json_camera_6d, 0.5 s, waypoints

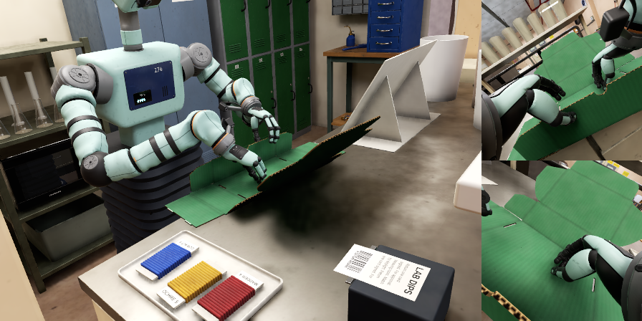R 47 46 998, 38 73 56, 71 16 -69, 5, tips 13 30 104, 18 49 105, 3 46 103. L 71 -55 1087, 12 99 -9, -63 15 77, 38, tips 15 -17 104, 18 -68 105, 4 -68 105. Base. Camera 456, -9 -91 -39
{"right": {"position": [0.047, 0.046, 0.998], "rotation": [0.592, -0.663, 0.458, 0.710, 0.159, -0.686], "gripper": 0.005, "thumb": [0.013, 0.030, 0.104], "index": [0.018, 0.049, 0.105], "middle": [0.003, 0.046, 0.103]}, "left": {"position": [0.071, -0.055, 1.087], "rotation": [-0.770, 0.038, -0.637, -0.626, 0.150, 0.765], "gripper": 0.038, "thumb": [0.015, -0.017, 0.104], "index": [0.018, -0.068, 0.105], "middle": [0.004, -0.068, 0.105]}, "base": [0.000, 0.000, 0.000]}

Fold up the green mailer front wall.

{"right": {"position": [0.048, 0.051, 1.001], "rotation": [0.594, -0.663, 0.456, 0.710, 0.165, -0.684], "gripper": 0.010, "thumb": [0.013, 0.029, 0.104], "index": [0.017, 0.049, 0.105], "middle": [0.003, 0.054, 0.109]}, "left": {"position": [0.035, -0.067, 1.130], "rotation": [-0.795, 0.015, -0.607, -0.587, 0.237, 0.774], "gripper": 0.037, "thumb": [0.015, -0.016, 0.104], "index": [0.018, -0.064, 0.105], "middle": [0.004, -0.066, 0.105]}, "base": [0.000, 0.000, 0.000]}
